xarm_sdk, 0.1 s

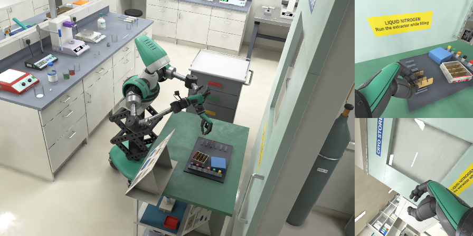R 585 -258 462, 8 94 32, 98 -14 16, 20, tips 15 29 124, 24 64 125, 6 65 125, -10 40 66, -22 39 59. L 628 -219 85, 4 -53 -84, -100 -8 0, 0, tips 15 -41 124, 24 -54 126, 6 -53 125, -10 -41 57, -22 -41 52. Base. Camera 990 -1858 1386, -27 77 -58, 92 39 9
right.set_servo_cartesian([584.9, -258.2, 461.9, 27.4, -69.0, -123.7])
right.set_gripper_position(178)
right.move_thumb(15.3, 29.4, 124.1)
right.move_index(24.2, 64.3, 125.4)
right.move_middle(6.2, 64.6, 125.0)
right.move_ring(-9.5, 40.3, 65.9)
right.move_little(-21.5, 38.8, 59.4)
left.set_servo_cartesian([628.1, -219.2, 84.6, 179.9, -32.4, -85.4])
left.set_gripper_position(0)
left.move_thumb(15.1, -40.7, 123.5)
left.move_index(23.6, -53.6, 125.6)
left.move_middle(5.8, -52.9, 125.4)
left.move_ring(-9.6, -41.3, 57.0)
left.move_little(-21.8, -41.3, 51.6)
base.move(0.0, 0.0, 0.0)

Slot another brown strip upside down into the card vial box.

right.set_servo_cartesian([586.7, -253.6, 460.5, 25.6, -69.3, -123.0])
right.set_gripper_position(175)
right.move_thumb(15.4, 29.3, 124.1)
right.move_index(23.9, 64.4, 125.1)
right.move_middle(6.3, 64.7, 125.0)
right.move_ring(-9.5, 40.3, 66.0)
right.move_little(-21.4, 38.7, 59.3)
left.set_servo_cartesian([628.1, -211.0, 147.8, 179.0, -42.3, -87.4])
left.move_thumb(16.3, -50.3, 119.9)
left.move_index(22.4, -48.7, 123.2)
left.move_middle(5.6, -47.2, 122.3)
left.move_ring(-10.6, -42.3, 56.0)
left.move_little(-21.8, -42.3, 50.6)
